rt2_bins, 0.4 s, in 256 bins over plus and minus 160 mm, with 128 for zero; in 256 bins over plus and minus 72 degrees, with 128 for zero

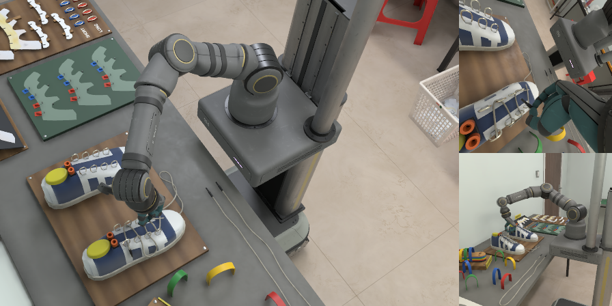R 479 163 950, 30 20 -93, -89 -30 -35, 0, tips 15 32 90, 16 46 92, 6 38 53. Base. Camera 720 670 2103, -37 -41 -83, -82 56 9

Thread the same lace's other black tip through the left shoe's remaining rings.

0 129 128 106 135 129 111 255 128 128 128 128 128 128 128 128 128 128 128 128
